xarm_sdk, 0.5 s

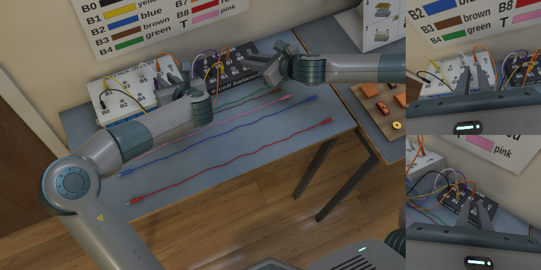R 764 -192 115, 75 30 -59, 41 -91 7, 19. L 764 80 176, 82 7 -57, 1 -99 -10, 19. Base. Camera 120 213 1101, 42 -16 -89, -40 -92 -3
right.set_servo_cartesian([764.0, -191.8, 114.7, 173.0, -53.8, 30.2])
right.set_gripper_position(127)
left.set_servo_cartesian([763.5, 80.3, 175.8, -169.9, -54.6, -7.5])
left.set_gripper_position(127)
base.move(0.0, 0.0, 0.0)

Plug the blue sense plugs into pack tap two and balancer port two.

right.set_servo_cartesian([679.1, -245.2, 154.6, 164.8, -25.6, 52.4])
left.set_servo_cartesian([668.8, 146.1, 215.1, -157.5, -25.6, -38.6])
